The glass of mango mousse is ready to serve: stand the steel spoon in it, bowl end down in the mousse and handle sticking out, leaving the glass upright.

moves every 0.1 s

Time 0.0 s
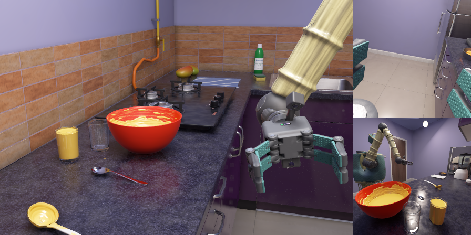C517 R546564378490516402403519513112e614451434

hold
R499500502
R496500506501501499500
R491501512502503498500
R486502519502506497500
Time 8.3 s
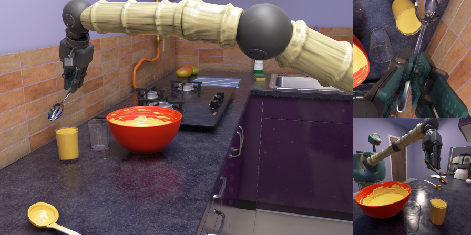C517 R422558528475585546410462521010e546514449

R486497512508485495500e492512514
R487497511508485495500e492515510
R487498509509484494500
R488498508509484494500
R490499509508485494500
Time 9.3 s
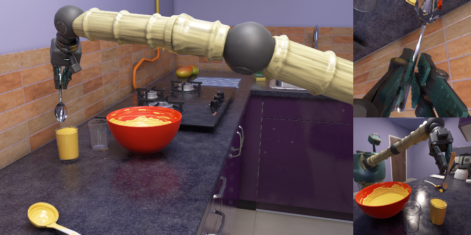C517 R410557537466578553409488460010e541524460

R497499503508485494500
R498499501507488495500
R498499500505491496500
hold
hold
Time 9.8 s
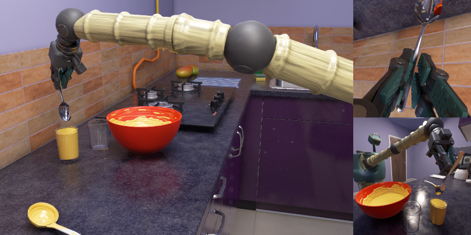C517 R409558538462575554418500442010e541523459

hold
hold
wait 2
R502498499
hold
hold
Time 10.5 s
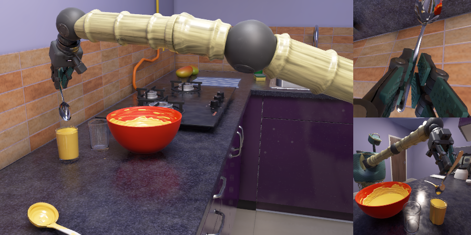C517 R409557538462575554418500442010e541523459

R501498500
hold
hold
R501503498
R501508497
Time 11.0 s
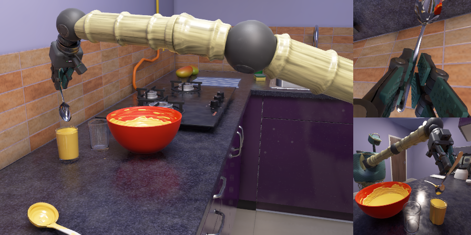C517 R409559538462575554418500442010e541523459

R501517497
R501524497
R502528497
R501529497
R502529497
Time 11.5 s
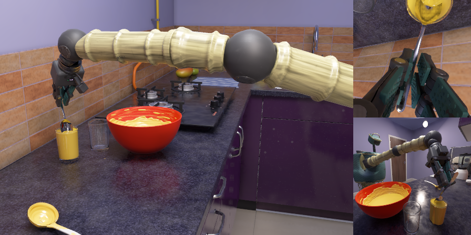C517 R410573537462575554418500442010e540528454

R502528498
R501523499
R501519499
R501515499
R501511499
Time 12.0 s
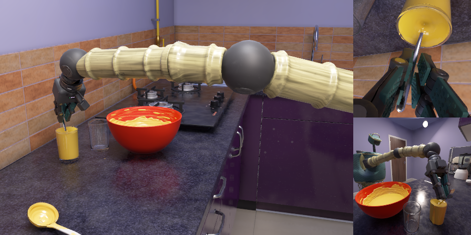C517 R410584536462575554418500443010e539533451

R501508499
R501506499
hold
hold
hold
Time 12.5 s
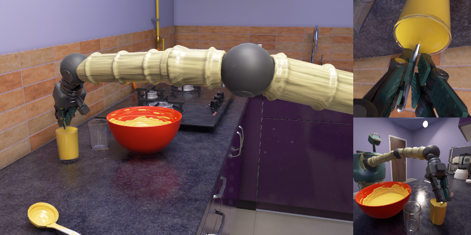C517 R410587536462575554418500442010e539535450

hold
hold
hold
hold
R501499499
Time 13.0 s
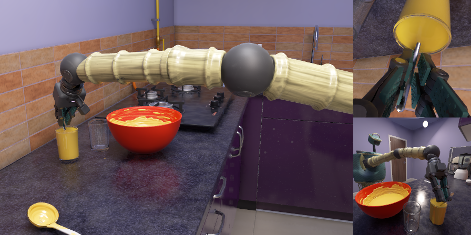C517 R410587536462575554418500442010e539535450

hold
hold
hold
R501499500500499500514
hold
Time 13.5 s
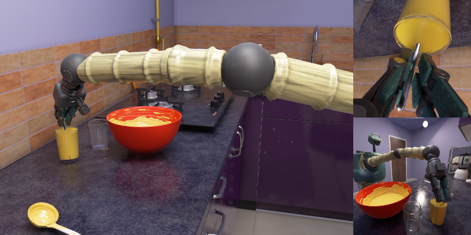C517 R410587536462575554419500442020e539535450

hold
hold
R501498498500500500505
R503495496
R506491492500501500522
